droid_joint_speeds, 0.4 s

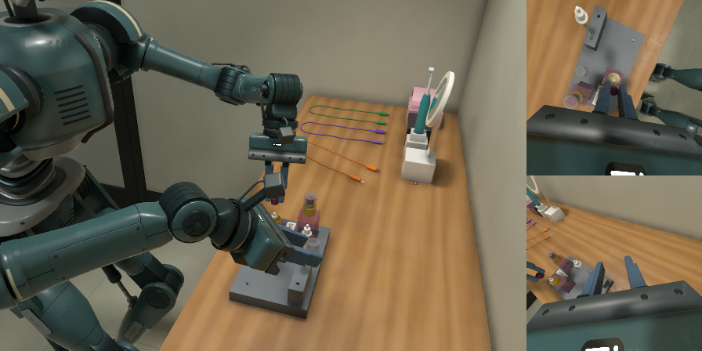R joints 68 62 -68 105 -107 38 8, 585 -217 208, 68 48 -56, 58 -82 1, 37. L joints 66 17 -60 87 -107 92 -25, 498 1 146, 3 -34 -94, -100 -7 0, 15. Torso joints 365. Base. Camera 625 -741 662, -17 83 -53, 98 21 2

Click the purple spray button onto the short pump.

[0.00, 0.00, 0.00, 0.00, 0.00, 0.00, 0.00, 0.66, 0.00, -0.10, -0.05, -0.11, -0.05, -0.06, -0.01, 0.91, 0.000, 0.000, 0.000, 0.000]
